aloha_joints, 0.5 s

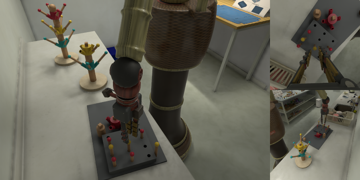R joints -62 52 30 63 -1 35 -78, 350 597 138, 0 -2 -100, -64 -77 1, 29. Torso joints 534. Base. Camera 385 1003 697, -11 -75 -65, -99 15 -1
[-1.080, 0.914, 0.529, 1.102, -0.010, 0.603, -1.359, 0.22, 0.534, 0.000, 0.000, 0.000]

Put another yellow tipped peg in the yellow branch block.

[-1.079, 0.927, 0.530, 1.093, -0.007, 0.590, -1.353, 0.22, 0.534, 0.000, 0.000, 0.000]
